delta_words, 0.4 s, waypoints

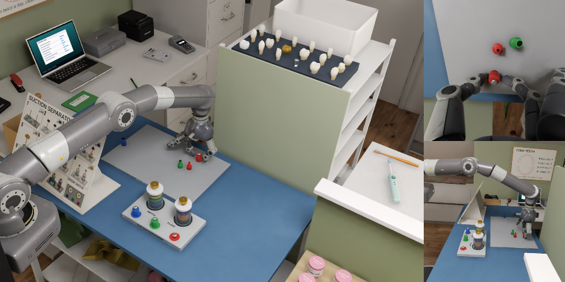R 1 1234 1432, 0 100 0, -84 0 54, 33, tips 0 -29 176, 30 123 159, 0 28 178, -30 125 157. Base. Camera 1274, 3 63 78, 100 -4 0

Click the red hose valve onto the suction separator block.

R down 4 near 1 tipaway 0 close 1t500500500i500503497m500500500r500500500 B500500500
